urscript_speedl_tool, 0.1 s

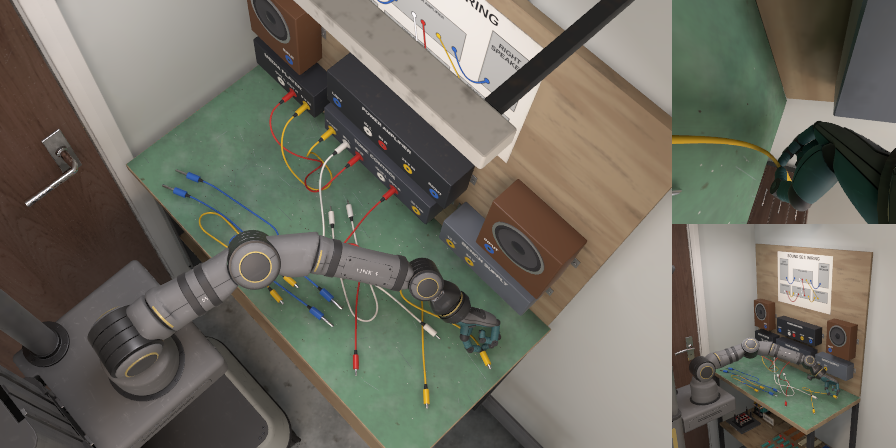R 284 1552 380, 13 73 -67, 98 0 18, 0, tips 12 29 91, 16 43 93, 6 38 52. Base. Camera 1593, 0 92 39, 100 0 0

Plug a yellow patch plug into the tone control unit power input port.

speedl(in_tool([0.038, -0.005, 0.041, 0.00, 0.00, 0.00]), a=5)
rq_move(254)
set_thumb([0.000, 0.000, 0.000])
set_index([0.000, 0.000, 0.000])
set_middle([0.000, 0.000, 0.000])
set_base([0.000, 0.000, 0.00])
